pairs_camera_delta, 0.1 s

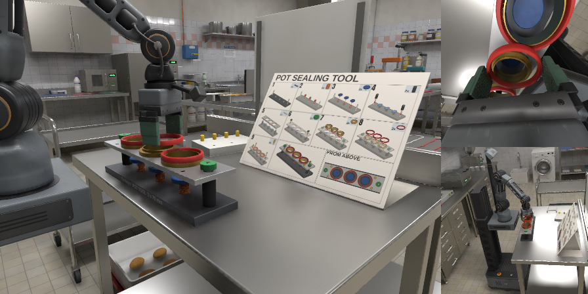R -129 -26 676, 1 97 23, -34 22 -91, 89. Base. Camera 273, -1 -97 -24

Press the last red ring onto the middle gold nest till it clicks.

position x=-13 y=+0 z=+18 rotation rx=+0.3 ry=+0.5 rz=+0.3 grip=-11 | base forward=+0 left=+0 turn_left=+0.0
